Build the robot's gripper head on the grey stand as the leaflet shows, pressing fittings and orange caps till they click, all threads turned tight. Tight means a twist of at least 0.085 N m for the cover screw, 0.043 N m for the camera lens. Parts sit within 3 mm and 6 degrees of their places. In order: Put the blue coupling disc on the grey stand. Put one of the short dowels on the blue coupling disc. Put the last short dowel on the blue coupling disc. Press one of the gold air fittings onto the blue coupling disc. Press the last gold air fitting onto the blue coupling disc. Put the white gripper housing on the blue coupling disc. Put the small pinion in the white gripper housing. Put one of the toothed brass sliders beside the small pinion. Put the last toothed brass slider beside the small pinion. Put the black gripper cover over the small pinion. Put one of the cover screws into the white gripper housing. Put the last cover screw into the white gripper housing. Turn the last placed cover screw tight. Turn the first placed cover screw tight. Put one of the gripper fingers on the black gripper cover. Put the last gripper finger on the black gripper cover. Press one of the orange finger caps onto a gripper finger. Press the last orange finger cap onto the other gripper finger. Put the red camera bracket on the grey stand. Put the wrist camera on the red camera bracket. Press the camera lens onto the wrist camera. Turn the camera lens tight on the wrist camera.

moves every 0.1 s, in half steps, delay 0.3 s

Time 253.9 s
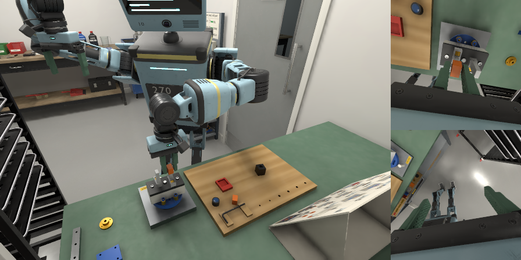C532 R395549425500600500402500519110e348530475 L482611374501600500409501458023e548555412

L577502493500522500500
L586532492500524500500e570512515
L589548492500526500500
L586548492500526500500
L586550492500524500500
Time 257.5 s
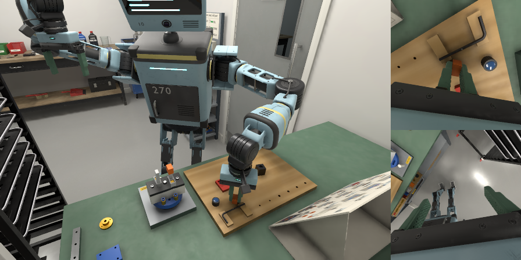C532 R394549425500600500402500519110e348531475 L536640369500600500402500522016e585568426

hold
hold
L494478501500494500500
L486456502500488500500
L462440500500482500500
L438436501501478498500
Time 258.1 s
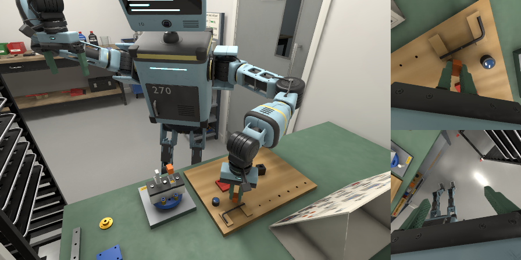C532 R394549425500600500402500519110e348530475 L536639369500600500402500522016e585567426

L422436501501478498500
L418440500500478500500e449468471
L418444500500476500500e444468473
L415446501500476500500e439472474
L412448501500476500500
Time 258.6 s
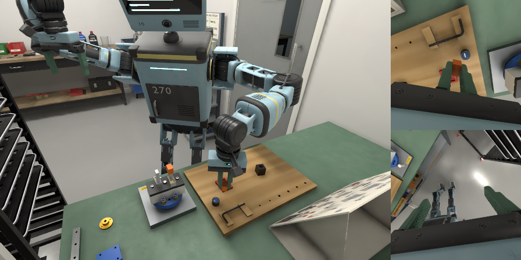C532 R395548425500600500402500519110e348530475 L526625370501600500400501507016e579562422

L413448502500476500500
L413446502499476502500
L415448501499478502500
L412452501500478500500
L412458501500476500500
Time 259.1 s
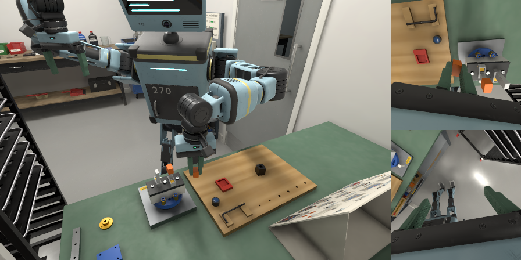C532 R395549425500600500402500519110e348531475 L503610369501600500401501484016e561554415

L422484501500478500500
L438510501500482500500
L467532499500490500500
L490536497
L500526500
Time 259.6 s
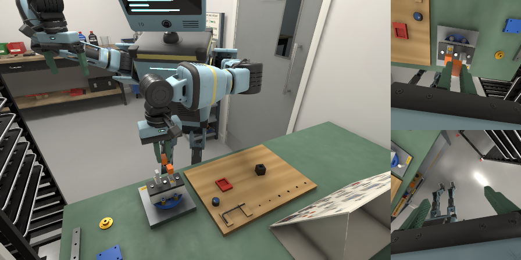C532 R394549425500600500402500519110e348531475 L479597369501600500407501463016e540548412

hold
hold
hold
L500504497500498500500
L500508497
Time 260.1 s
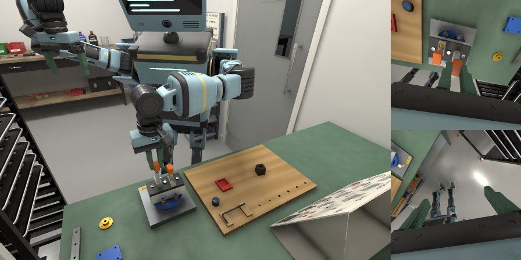C532 R395549425500600500402500519110e348531475 L473604369501600500410501457016e536552411

L500510500
L500508500
L500508500
L500508500
L500510500
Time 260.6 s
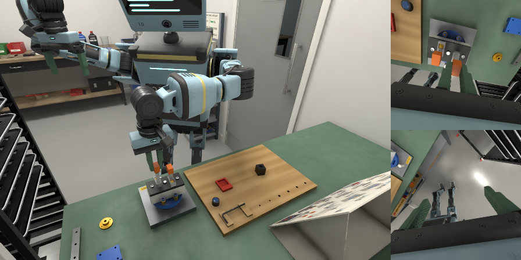C532 R395549425500600500402500519110e348531475 L472605369501600500410501456016e536552411

L500510500
L500512500
L500514500
hold
L500500500
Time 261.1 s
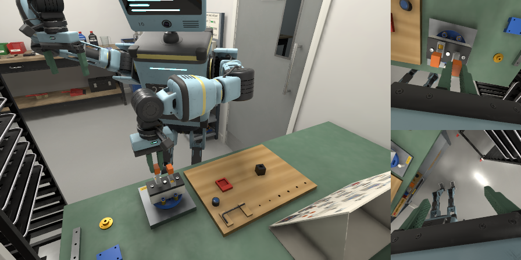C532 R395548425500600500402500519110e348531475 L473607369501600500410501456016e536553411

hold
hold
L500504500
L500510500
L500512500e500498500
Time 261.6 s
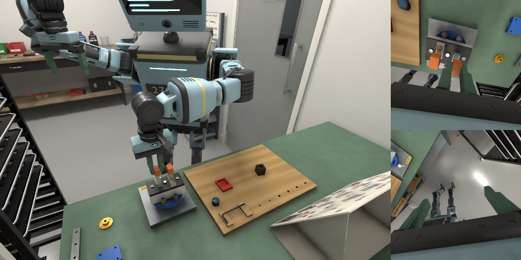C532 R394549425500600500402500519110e348531475 L473609369501600500410501456016e536554411

L500508500
L500502500
hold
hold
L500508500
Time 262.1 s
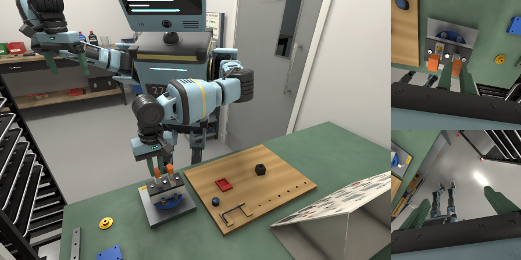C532 R394549425500600500402500519110e348531475 L472611369501600500410501456016e536554411

L500512500
L500514500
L500518500
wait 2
L500510500
L500504500
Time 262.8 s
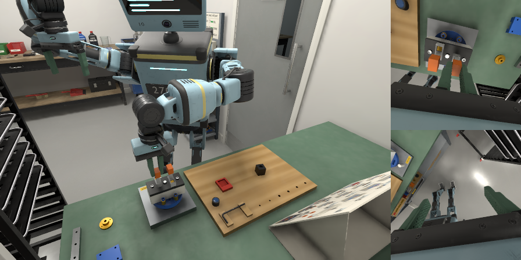C532 R395549425500600500402500519110e348531475 L473611369501600500410501456016e536554411

L500496500
L500488500
hold
L500494500
hold
hold
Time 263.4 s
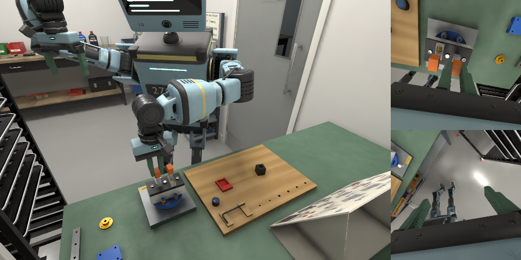C532 R394549425500600500402500519110e348531475 L473611369501600500410501456016e536554411

L500508500
L500514500
L500510500
L500502500500500500510
L500502500500500500507
hold
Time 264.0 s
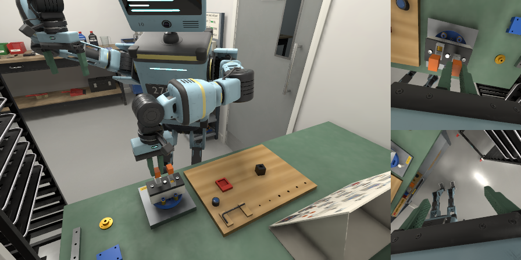C532 R394549425500600500402500519110e348531475 L473611369501600500410501456016e536554411

hold
L500496500
L500474500
L502448501
L510426503
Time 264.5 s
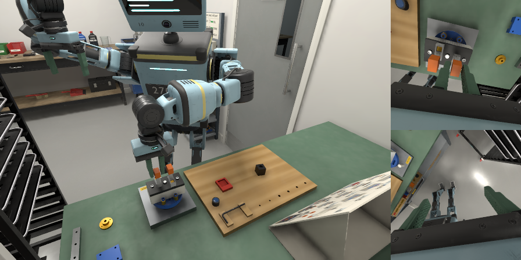C532 R394549425500600500402500519110e348531475 L473611369501600500410501456023e536554411

L525422507
L556464520
L584514529502498501530
L596544531
L594552530
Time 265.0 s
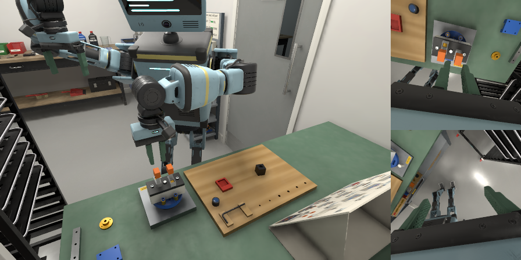C532 R394549425500600500402500519110e348531475 L475597370501600500410501456023e539547412

L590554532e595522525
L590554532501498498500e590520532
L590554532e585522535
L590556532502498501500e581524540
L587562529502498501500
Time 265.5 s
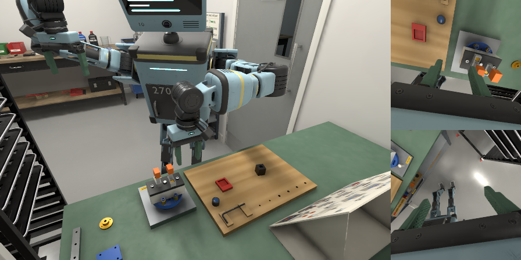C532 R395549425500600500402500519110e348531475 L499606378501600500410501455053e566552416

L580562526
L562576522
L538580513
L518572507
L504552501
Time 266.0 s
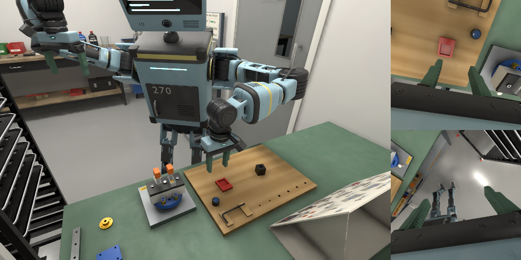C532 R395549425500600500402500519110e348531475 L523622387500600501411501454053e587559428

L500528500
hold
hold
L501506498
L500516497
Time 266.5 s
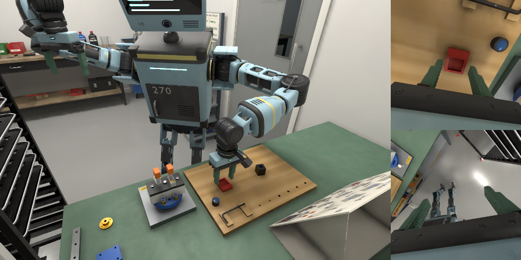C532 R394549425500600500402500519110e348531475 L529638389501600501411501454053e590566430

L500522497
L500520500
L500514500
L500508500
hold
